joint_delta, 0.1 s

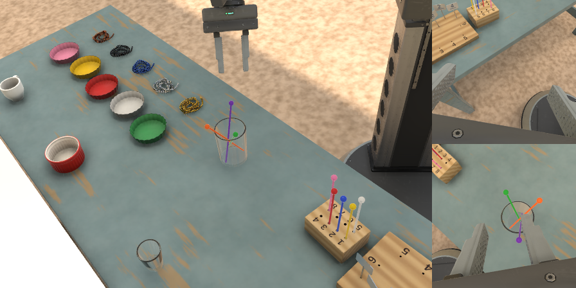R joints 66 122 -61 136 -52 3 -73, 313 -551 247, 58 3 -82, 10 -99 3, 40. L joints 85 35 -63 126 -65 5 -90, 444 29 288, 7 -73 -68, -99 3 -14, 110. Torso joints 735. Camera 1066 -449 834, -66 -15 -73, -9 99 -12

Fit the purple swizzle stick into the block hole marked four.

R492500402475517482403500 L500499500499500500499500
